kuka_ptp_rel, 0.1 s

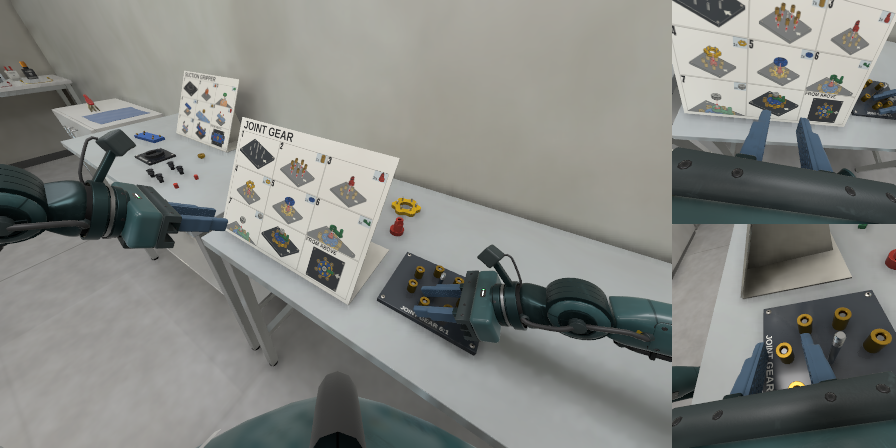R joints 74 81 -102 132 -100 18 -14, 378 -170 885, 42 69 -59, 86 -51 0, 40. L joints 23 69 -8 135 -100 61 8, 430 208 1044, 61 -55 -57, -67 -74 0, 32. Torso joints 358. Base. Camera 115 0 1296, 77 0 -64, 1 -100 0

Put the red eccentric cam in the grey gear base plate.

R: GRIP(49.7)
